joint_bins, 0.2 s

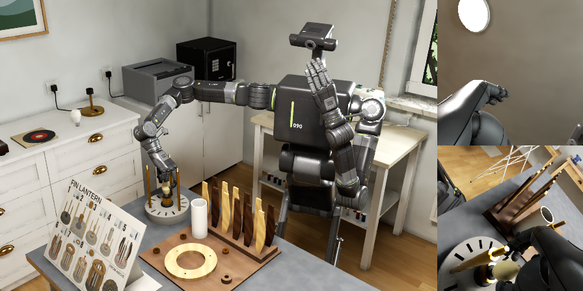R joints 102 86 -117 86 -54 69 87, 359 -484 980, 5 -8 -100, 17 98 -7, 39, tips 15 19 124, 24 73 125, 6 73 125, -10 41 59, -22 40 53. L joints 28 -2 -18 136 -59 25 -169, 221 38 1453, -58 -62 53, -64 -4 -76, 96, tips 15 12 123, 21 -106 124, 4 -106 125, -13 -107 122, -28 -104 102. Torso joints 383. Base. Camera 1668 295 1885, -83 -35 -44, -39 92 0

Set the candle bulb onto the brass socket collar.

127 124 129 124 129 135 115 107 128 128 128 127 129 128 129 128 128 128 127 130 128 128 130 128 128 128 128 128 128 128 255 128 128 128 128 128 128 128 128 128 128 128 128 128 128 128 128 128 128 128
